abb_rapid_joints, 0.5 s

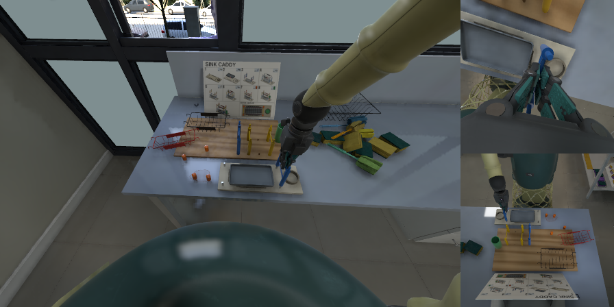R joints 162 3 15 136 -15 -28 20, 500 -130 124, 0 1 -100, 11 -99 -1, 5. Torso joints 480. Camera 127 12 574, 64 11 -76, 16 -99 0
MoveAbsJ [161.9,3.5,14.7,135.7,-14.7,-28.3,19.6], vmax, fine, tool0;
g_MoveTo 4.6;
Set_torso [479.8];

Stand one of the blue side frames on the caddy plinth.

MoveAbsJ [160.5,2.9,14.4,135.9,-14.9,-26.6,19.7], vmax, fine, tool0;
g_MoveTo 0.0;
